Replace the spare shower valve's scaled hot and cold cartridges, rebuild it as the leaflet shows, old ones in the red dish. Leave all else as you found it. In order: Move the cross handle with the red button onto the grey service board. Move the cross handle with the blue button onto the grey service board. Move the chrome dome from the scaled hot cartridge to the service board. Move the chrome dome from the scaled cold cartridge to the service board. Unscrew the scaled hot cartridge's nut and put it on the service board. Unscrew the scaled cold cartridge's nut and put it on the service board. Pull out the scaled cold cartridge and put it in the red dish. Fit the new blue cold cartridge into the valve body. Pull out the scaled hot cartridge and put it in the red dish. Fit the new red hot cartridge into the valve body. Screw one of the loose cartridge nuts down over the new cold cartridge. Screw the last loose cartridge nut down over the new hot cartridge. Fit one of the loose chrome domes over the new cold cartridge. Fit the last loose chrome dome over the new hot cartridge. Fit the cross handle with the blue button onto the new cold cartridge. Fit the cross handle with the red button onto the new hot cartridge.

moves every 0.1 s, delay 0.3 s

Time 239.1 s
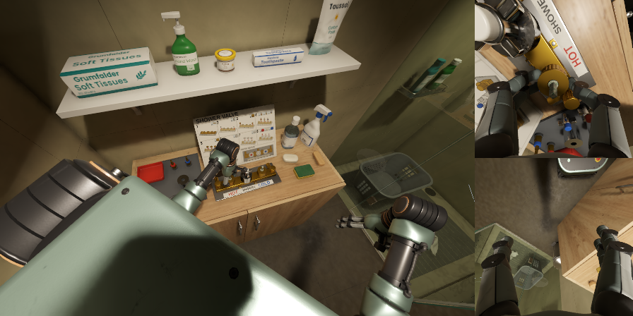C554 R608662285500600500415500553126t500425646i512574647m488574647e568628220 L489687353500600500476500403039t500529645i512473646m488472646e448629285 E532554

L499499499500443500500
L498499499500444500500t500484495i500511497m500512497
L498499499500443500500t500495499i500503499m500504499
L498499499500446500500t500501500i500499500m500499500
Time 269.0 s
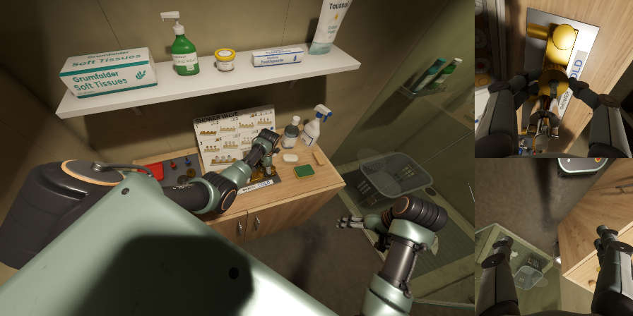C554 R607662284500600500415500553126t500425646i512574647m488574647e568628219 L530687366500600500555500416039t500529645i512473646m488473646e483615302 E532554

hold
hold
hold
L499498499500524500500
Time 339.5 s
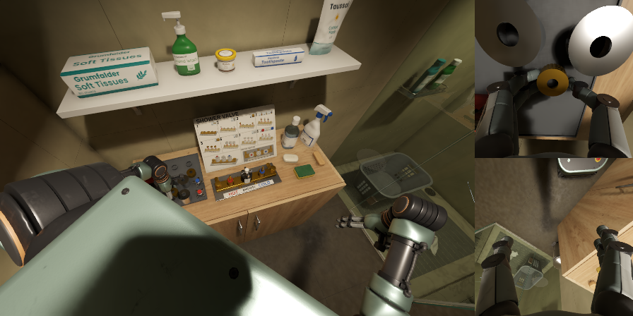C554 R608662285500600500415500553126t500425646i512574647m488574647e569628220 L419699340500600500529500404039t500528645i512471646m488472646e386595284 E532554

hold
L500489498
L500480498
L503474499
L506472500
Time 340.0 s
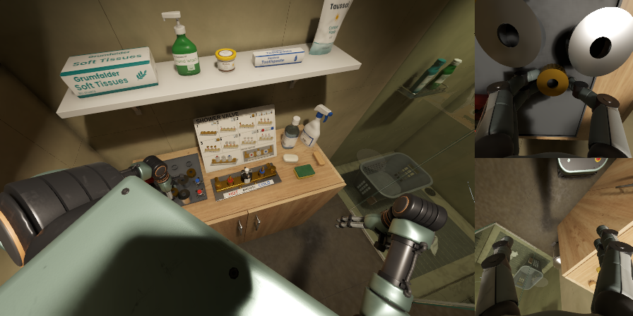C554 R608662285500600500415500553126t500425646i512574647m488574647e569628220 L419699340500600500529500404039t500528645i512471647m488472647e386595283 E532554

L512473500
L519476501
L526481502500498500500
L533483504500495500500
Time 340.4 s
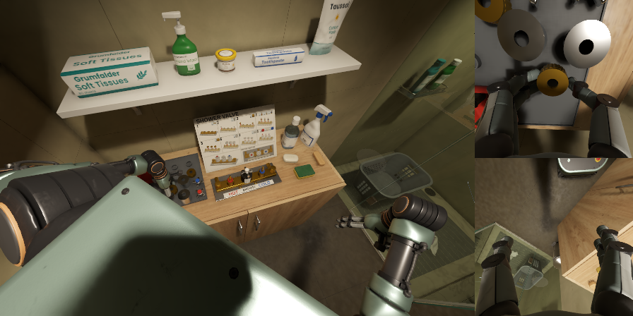C554 R608662285500600500415500553126t500425646i512574647m488574647e569628220 L420688341500600500529500404039t500528645i512471647m488472647e381579294 E532554

L541484505500491499500
L549483506500489500500
L554483506500486500500
L556482507500484500500
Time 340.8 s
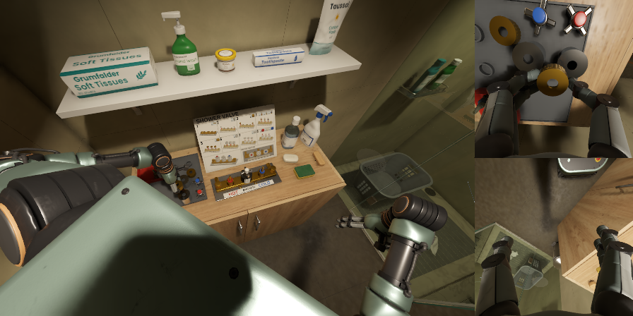C554 R608662284500600500415500553126t500425646i512574647m488574647e569628220 L430681342500600500533500405039t500528645i512471647m488472647e382582293 E532554

L554483507500483500500
L554484508501482500500
L554485508501481500500
L554487509500480500500
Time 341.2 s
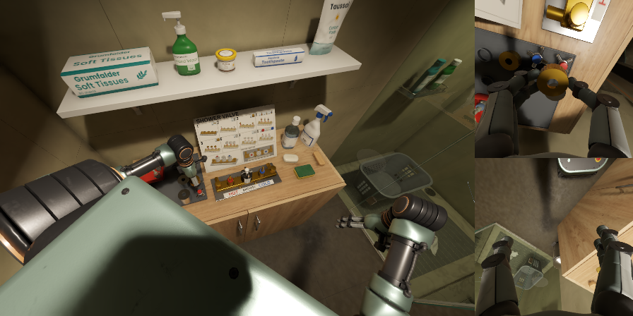C554 R608662285500600500415500553126t500425646i512574647m488574647e569628220 L452674346500600500551500414039t500528645i512471647m488472647e398607288 E532554

L553490511500480501500
L553493512500481501500
L554495513500482500500
L554497514501483500500
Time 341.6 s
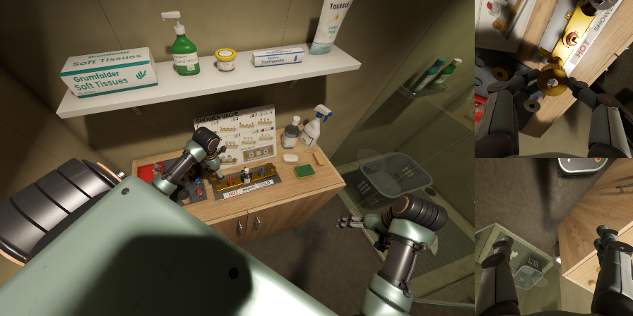C554 R608662284500600500415500553126t500425646i512574647m488574647e568628220 L478668350500600500576500434039t500528645i512471647m488472647e436627288 E532554

L553498515501484500500
L552498515501485500500
L550498515501487499500
L546499514501490499500
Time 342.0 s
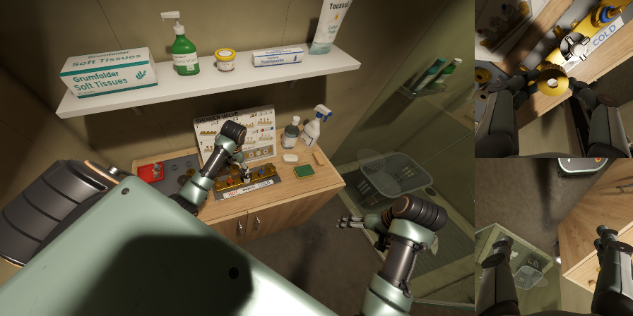C554 R607662284500600500415500553126t500425646i512574647m488574647e568628219 L501667357500600500590500457039t500528645i512471647m488472647e463626292 E532554

L538502511
L530505509500498500500
L518510505
L510511502
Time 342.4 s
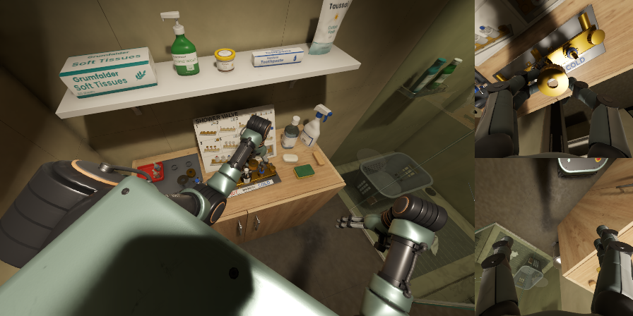C554 R607662284500600500415500553126t500425646i512574647m488574647e568628219 L520667362500600500596500472039t500528645i512471647m488472647e477621296 E532554

L504508500
L500501500501500499500
hold
hold
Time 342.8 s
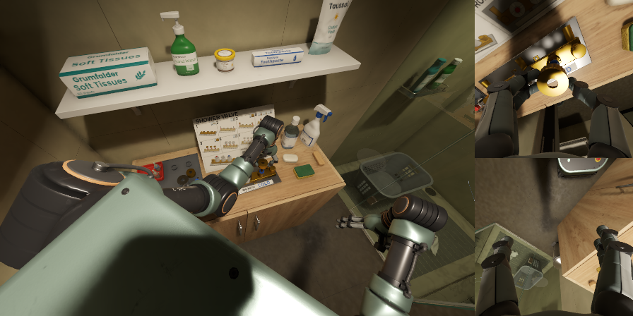C554 R607662284500600500415500553126t500425646i512574647m488574647e568628219 L530671365499600499597501474039t500528645i512471647m488472647e484616300 E532554

hold
hold
L499499500
L498499500
hold
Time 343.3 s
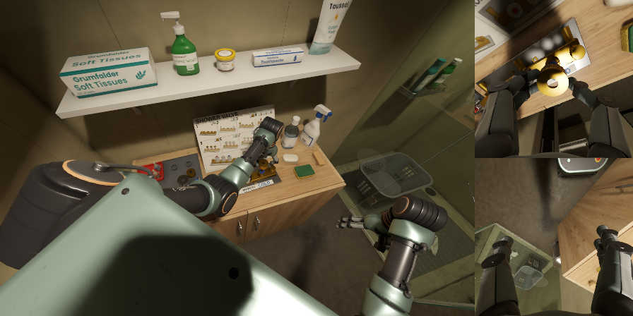C554 R607662284500600500415500553126t500425646i512574647m488574647e568628219 L530672366500600500597500474039t500528645i512471647m488472647e484616300 E532554

hold
hold
L499506499
L500515499
L499522498
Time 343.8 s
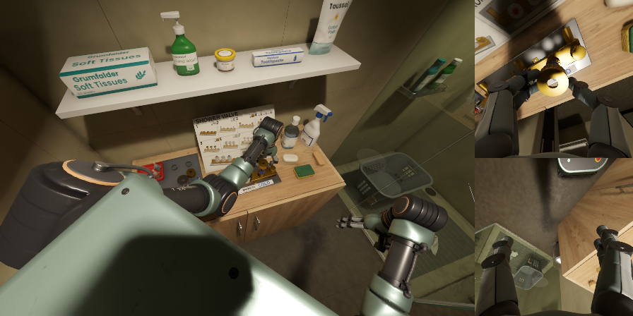C554 R607662284500600500415500553126t500425646i512574647m488574647e568628219 L530672366500600500597500474039t500528645i512471647m488472647e484616300 E532554

L499524499
L499520499
L499513499
L499506498
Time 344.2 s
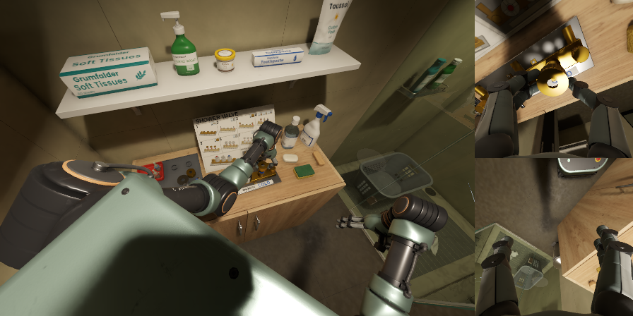C554 R607662284500600500415500553126t500425646i512574647m488574647e568628219 L530678366500600500597500474039t500528645i512471647m488472647e483616301 E532554

hold
hold
hold
L500501500
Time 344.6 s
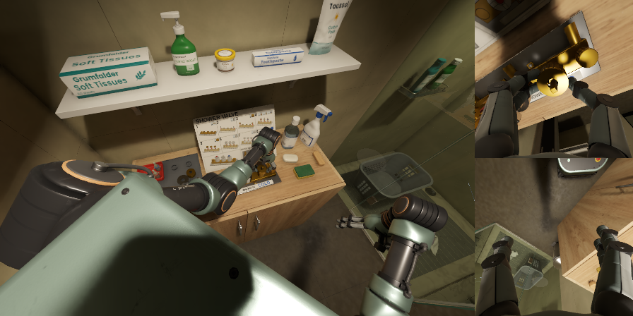C554 R607662284500600500415500553126t500425646i512574647m488574647e568628219 L530685366500600500597500474039t500528645i512471647m488472647e483616301 E532554

L500503500
L499504500
L499504499
hold
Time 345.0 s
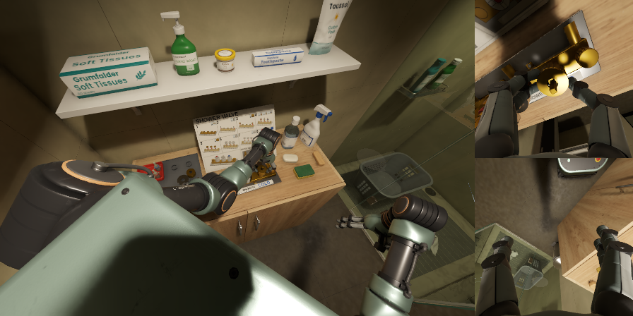C554 R607662284500600500415500553126t500425646i512574647m488574647e568628219 L530686366500600500596500474039t500528645i512471647m488472647e483615302 E532554

hold
hold
L498502499500523500500
L498502498500547500500
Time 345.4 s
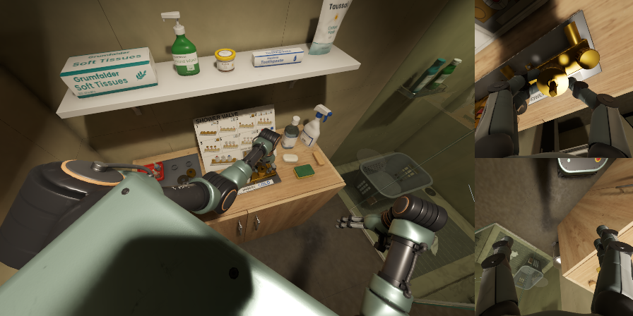C554 R607662284500600500415500553126t500425646i512574647m488574647e568628220 L530687366500600500597500474039t500528645i512471647m488472646e484615303 E532554

L497502498500557500500
L497502498500558500500
L497502499500559500500
L497502499500557501500
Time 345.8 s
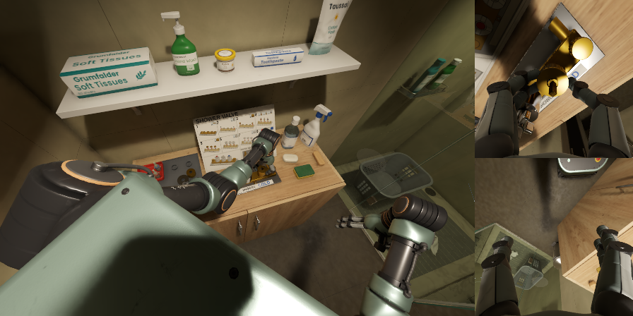C554 R607662284500600500415500553126t500425646i512574647m488574647e568628220 L530687366500600500577500436039t500528645i512471647m488472646e483615302 E532554

L497502499500558500500
L497502499500558500500t500480494i500517495
L497503500500557500500t500490498i500508498m500508498
L498503500500558500500t500501500i500500501m500500501
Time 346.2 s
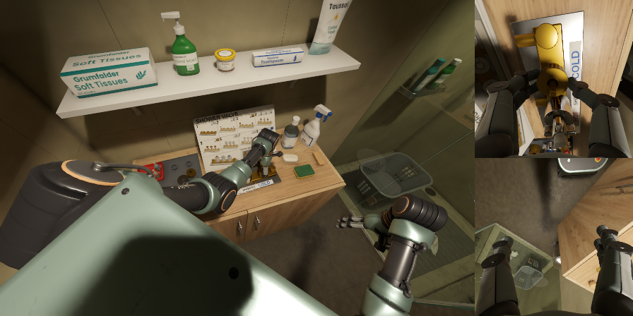C554 R607662284500600500415500553126t500425646i512574647m488574647e568628220 L530687366500600500501500400039t500528645i512471647m488472646e483615302 E532554

L497503500500545500500t500502500i500498500m500498500
L498502499500522500500t500502500i500498500m500497500
L499500499500493500500
L499499498500466500500
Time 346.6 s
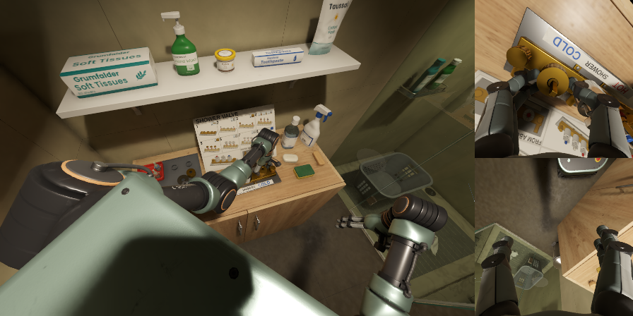C554 R607662284500600500415500553126t500425646i512574647m488574647e568628220 L529687366500600500423500436042t500530645i512470647m488471647e483615303 E532554

L499498498500449500500
L500498499500444500500
L500499500500443500500
L500499500500442500500
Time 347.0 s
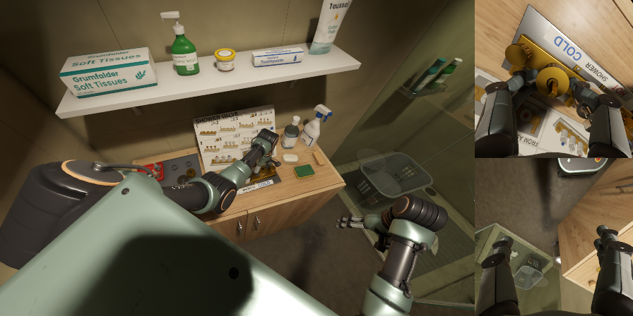C554 R607662284500600500415500553126t500425646i512574647m488574647e568628219 L529688366500600500444500417045t500531645i512469647m488469647e483615302 E532554

L500499499500443500500
L500499499500443500500
L499499500500442500500
L499499500500443500500t500499499
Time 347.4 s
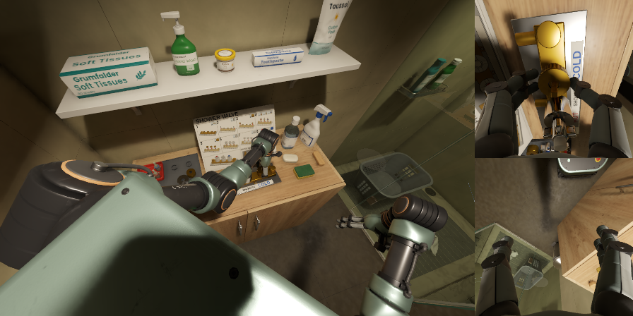C554 R607662284500600500415500553126t500425646i512574647m488574647e568628219 L529688366500600500525500403046t500532646i512468647m488469647e483615303 E532554

L499499499500447500500t500499500i500505500m500504500
L499499499500465500500t500499500i500506500m500505500
Lt500500501i500506500m500505500
Lt500496499i500503499m500503499
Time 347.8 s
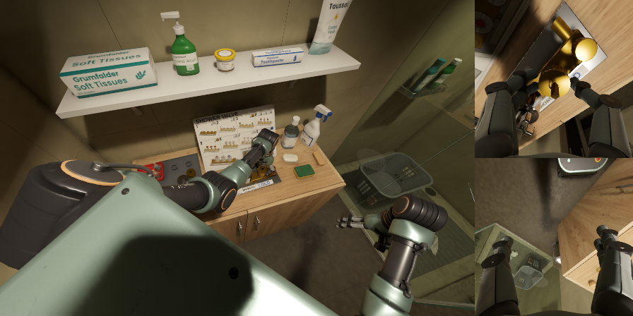C554 R607662284500600500415500553126t500425646i512574647m488574647e568628219 L529688366500600500589500455046t500532645i512469647m488469647e483615303 E532554

Lt500486497i500507498m500508498
L500499499t500478493i500513496m500514496
L500498499500504500500t500478493i500514496m500515496
L499498499501523500500t500477493i500517495m500518495
L499498499501545500500t500478493
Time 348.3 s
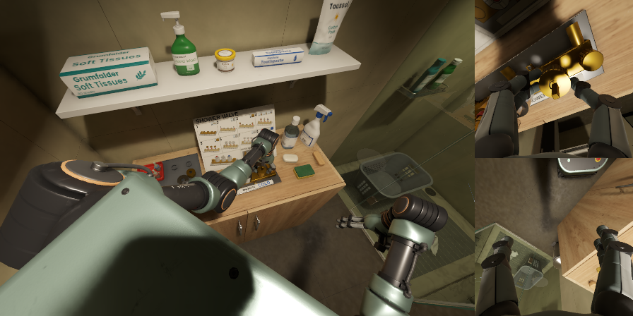C554 R607662284500600500415500553126t500425646i512574647m488574647e568628219 L529688366500600500597500474041t500531645i512474647m488473646e483615303 E532554

L499498499500556500500
L499498499500557500500
L499498499500557500500
L499498499500558500500
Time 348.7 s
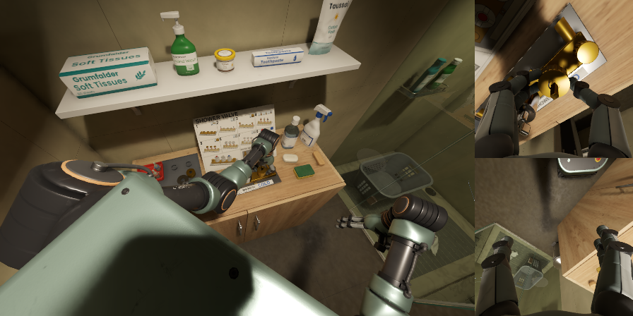C554 R607662284500600500415500553126t500425646i512574647m488574647e568628219 L530688366500600500576500435039t500529645i512474646m488473646e483615302 E532554

L499498500500557500500
L498498500500558499500t500479493i500516495m500517495
L498498500500558499500t500490497i500508498m500508498
L499498500500558500500t500501500i500499500m500499500
